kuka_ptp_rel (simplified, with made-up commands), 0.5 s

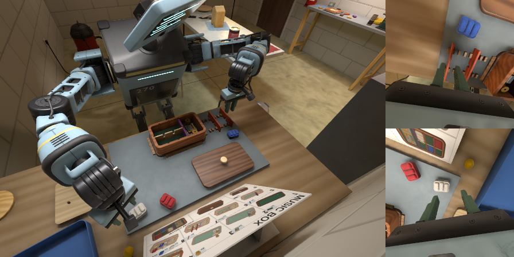R joints 134 26 -102 51 -76 94 -10, 665 -277 119, -1 0 -100, 56 -83 -1, 54. L joints 147 62 -106 126 104 -89 61, 409 279 100, 0 0 -100, 0 -100 0, 22. Torso joints 362. Base. Camera 880 -180 681, -57 31 -76, 45 89 3

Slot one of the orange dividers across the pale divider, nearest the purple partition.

R: PTP_REL {A1 0.14, A2 -0.01, A3 0.03, A4 0.01, A5 0.01, A6 0.09, A7 0.03}
L: PTP_REL {A1 -0.91, A2 0.26, A3 -1.41, A4 0.53, A5 -1.74, A6 1.61, A7 0.06}
SET_torso({t1 -0.9})
